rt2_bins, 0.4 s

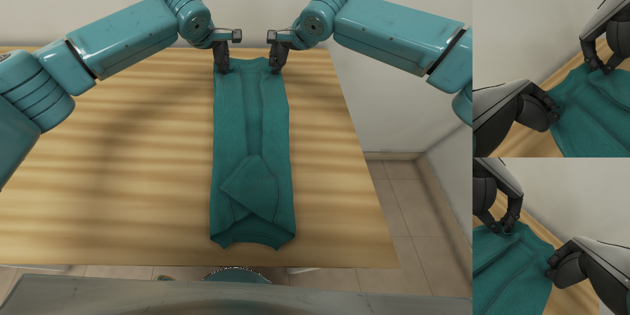R 677 -77 878, -4 14 -99, 99 13 -2, 0, tips 14 46 120, 21 54 125, 3 55 124. L 672 63 879, -3 -14 -99, -100 6 3, 0, tips 17 -43 121, 22 -57 125, 4 -55 124. Base. Camera 167 3 1268, 51 2 -86, 5 -100 0

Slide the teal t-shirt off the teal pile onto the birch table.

0 127 128 130 128 129 126 255 128 129 127 128 128 128 128 128 128 127 128 130 128 128 128 255 128 128 128 128 128 128 128 128 128 128 128 128
